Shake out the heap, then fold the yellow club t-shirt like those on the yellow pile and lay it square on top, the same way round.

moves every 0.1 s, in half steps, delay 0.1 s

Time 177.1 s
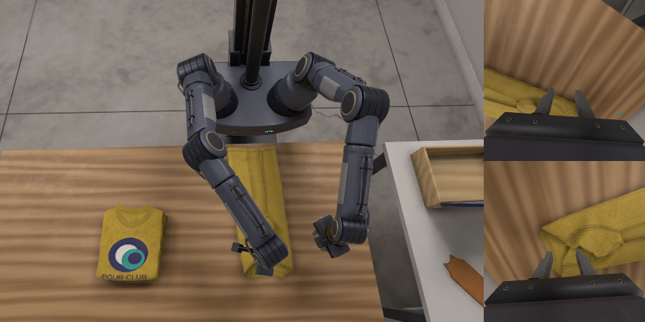C568 R529756267503600500510500600045e485685333 L577747279498600500539501408041e586658352

R429490479499482494500 L482514455494530506500
R440492487493486492500e444500501 L480512459491526509500
R447492490490492490500 L475512463488522511500
R458492493489496488500 L473512467486520512500
R469494497489496488500 L472510470487518509500
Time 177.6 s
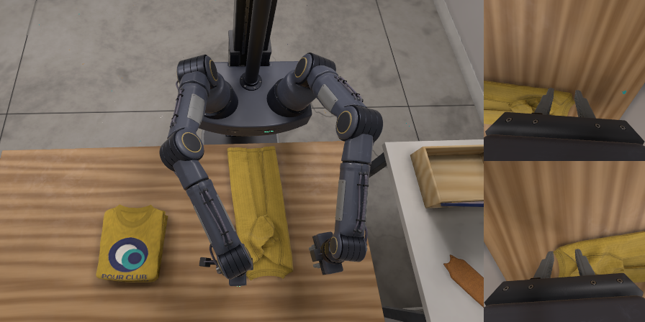C568 R511754261511599496497504600042e470684333 L572751267490599495515497401041e586669345

R481496499491498491500 L480510479490512508500
R488496500495498496500 L486506487492508507500
hold
R499498503499500498500
hold
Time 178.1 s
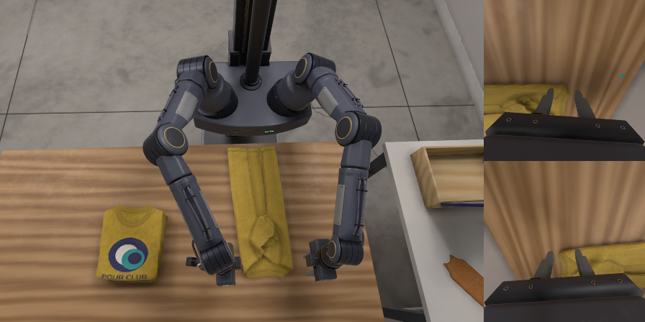C568 R506753260517598491494510599042e461682335 L567754262483598489505489401041e587673343

hold
R508504502501500502500 L494502501502500499500
R520510503502500504500 L487510500504500498500
R539518504505500504500 L478520498504500495500
R550526504507500505497 L474528498506500494500
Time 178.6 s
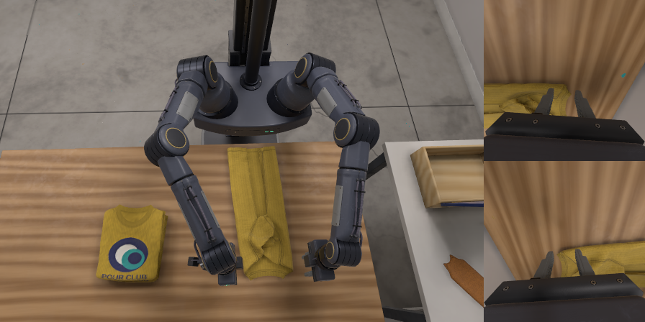C568 R508755260517598491495510599042e463683334 L566755262484598490505491401041e586675343

R553530505508500507500 L474532498508500493500
R547532506507500508500 L477532499508500493497
R538532507507500508500 L479532500508500493500
R526532506507502508500 L485532501508500493500
R516532505 L489534501
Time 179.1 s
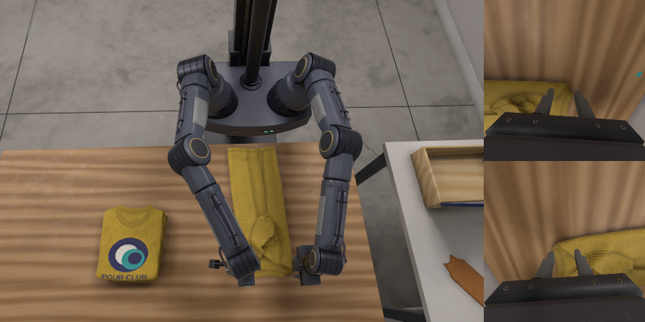C568 R520763261511599498494503600039e478691331 L560763260489599497505497400041e578685338

R506532503501500502500 L494532501502500499500
R504530503 L497530504
R502528504 L497528504
R501520502500500500500 L497520504
R499512503 L499512503
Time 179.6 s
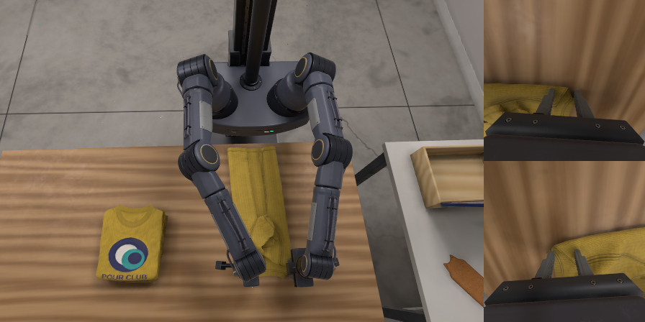C568 R523771261509600500495501600039e482697330 L558772260491600499505500400038e575693336

R501504502 L500504504
R499500503500500500497
L499500503
hold
hold
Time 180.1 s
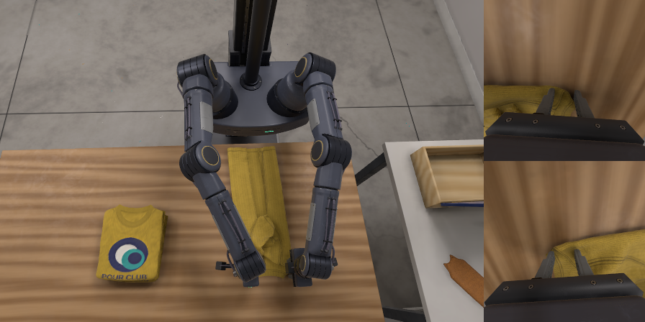C568 R523773261509600500495500600036e483698330 L558774260491600499505500400038e575694336

hold
R500498504500500500496 L500500504500498500495
R499498507500500500490 L499500507500498500489
L500498509
R498498505500500500495 L500498509499502498485
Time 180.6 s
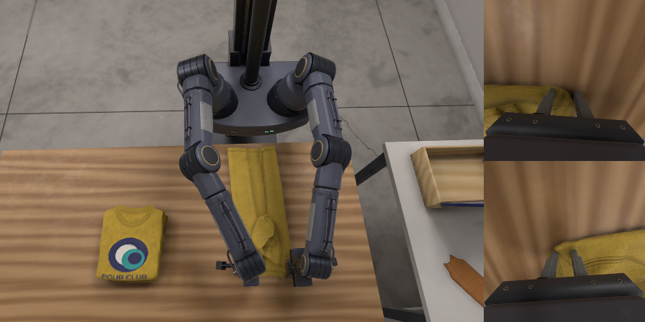C568 R523773262509600501495500600026e483698330 L558774261491600500506500400037e575694336

R499498507 L501500506
R500498509500500500494 L499500507500500500493
R500498509 L500498509
R499500507500500500495 L499500507500500500495
R499500507 L499500507
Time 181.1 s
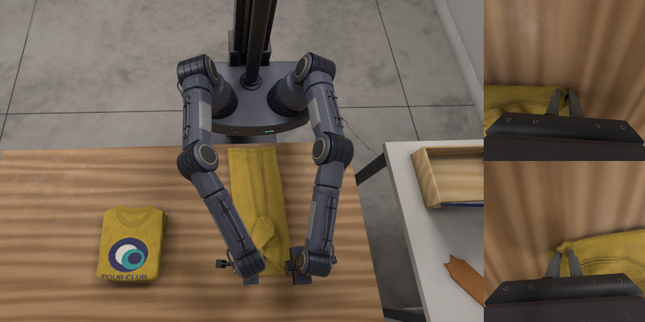C568 R523773263509600501495500600015e481697330 L558774262491600500505500400015e576691336

R499500507500500500496 L499500507500500500496
R499498507 L500500509
R498500508 L500500509
L499500507
R499500507 L499500507
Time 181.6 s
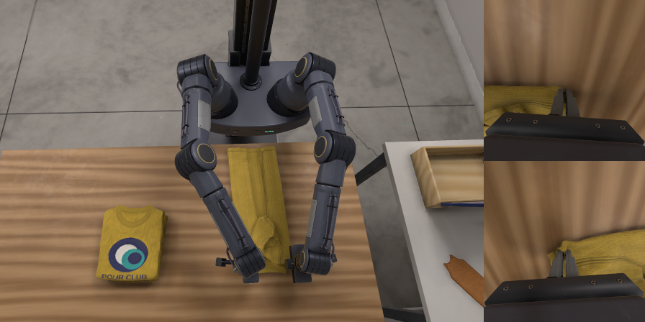C568 R523773264509600501495500600005e480695330 L558774263491600500505500400005e576689337

hold
hold
R499500503500500500495
hold
hold
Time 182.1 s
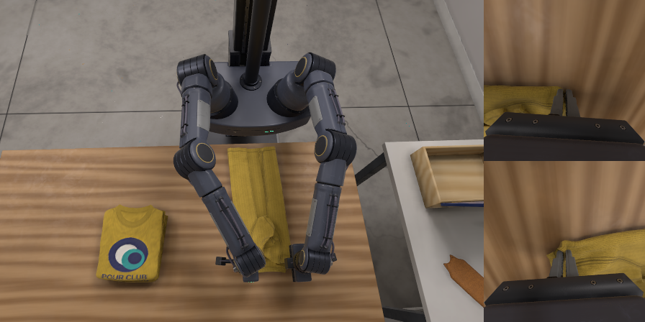C568 R523773265509600501495500600005e479695330 L558774264491600500505500400005e577688337

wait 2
R499496503 L499496503
R496492502 L500492504
R495484503 L500484504
R493478504 L499478503
R490476503 L499478503
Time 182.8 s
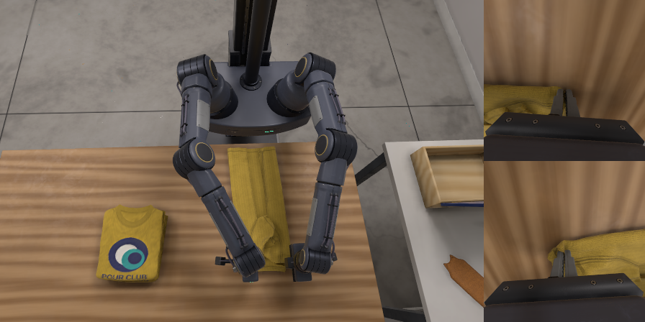C568 R522772265509600501495500600002e479694330 L558772264491600500505500400005e577687337

R488480502 L500478504
R486482503 L501480506
R481484503 L499482507
R480486504 L499484507
R480488504 L499486507
